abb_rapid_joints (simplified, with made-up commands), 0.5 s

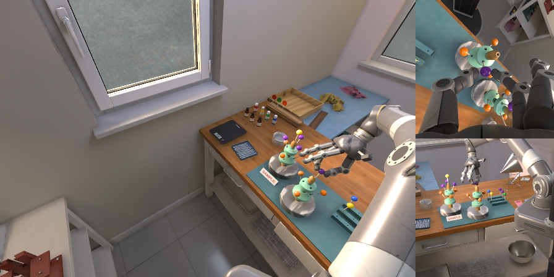R joints 22 53 13 61 -32 118 -150, 628 -82 240, -40 40 -82, -2 90 44, 26, tips 0 -25 175, 30 101 173, 0 24 179, -30 101 174. Torso joints 899. Base. Camera 16 188 872, 66 28 -70, 39 -92 0
MoveAbsJ [22.3,52.9,12.7,61.5,-32.2,118.2,-150.0], v10, fine, tool0;
g_MoveTo 25.6;
Set_thumb [0.0,-24.8,175.5];
Set_index [30.3,101.4,173.5];
Set_middle [0.0,24.1,178.6];
Set_ring [-30.3,100.8,173.9];
Set_torso [899.2];
Set_base [0.0,0.0,0.0];

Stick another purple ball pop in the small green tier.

MoveAbsJ [23.4,48.0,12.1,63.7,-31.7,113.2,-148.4], v80, fine, tool0;
g_MoveTo 34.7;
Set_thumb [0.0,-29.5,175.5];
Set_index [30.3,124.0,158.1];
Set_middle [0.0,27.8,178.1];
Set_ring [-30.3,122.1,159.0];
